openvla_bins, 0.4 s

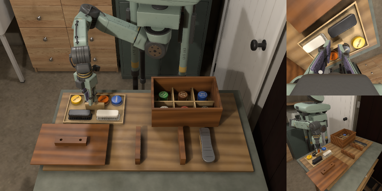R -238 13 1362, 1 69 72, -84 -39 38, 22. Base. Camera 1097, -1 -69 -72

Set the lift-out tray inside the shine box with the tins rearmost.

131 126 130 128 169 170 46 128 128 128
